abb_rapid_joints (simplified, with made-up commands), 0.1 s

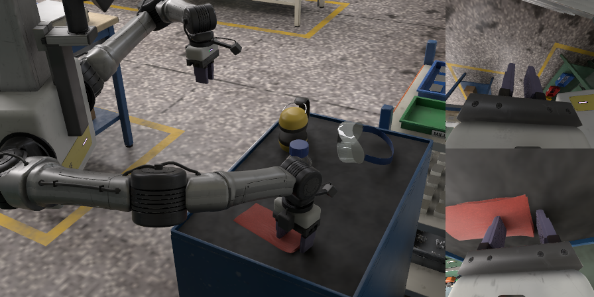R joints 102 24 -118 69 -68 73 -11, 642 -175 14, -4 2 -100, 77 -64 -4, 58. L joints 120 63 -97 123 -67 99 -142, 390 288 204, 0 0 -100, -40 -92 0, 20. Torso joints 319. Base. Camera 604 -1106 863, -10 83 -54, 99 9 -5
T_ROB_R: MoveAbsJ [101.8,23.6,-118.3,69.5,-68.4,73.2,-10.6], v10, fine, tool0;
T_ROB_R: g_MoveTo 57.6;
T_ROB_L: MoveAbsJ [120.4,63.1,-96.9,123.4,-67.4,99.4,-142.1], v10, fine, tool0;
T_ROB_L: g_MoveTo 20.1;
Set_torso [318.6];
Set_base [0.0,0.0,0.0];

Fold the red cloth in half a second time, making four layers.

T_ROB_R: MoveAbsJ [101.7,23.7,-118.2,70.1,-68.4,73.0,-10.5], v30, fine, tool0;
T_ROB_R: g_MoveTo 42.5;
T_ROB_L: MoveAbsJ [120.5,63.1,-96.9,123.5,-67.3,99.5,-142.0], v10, fine, tool0;
Set_base [-0.1,0.1,0.0];
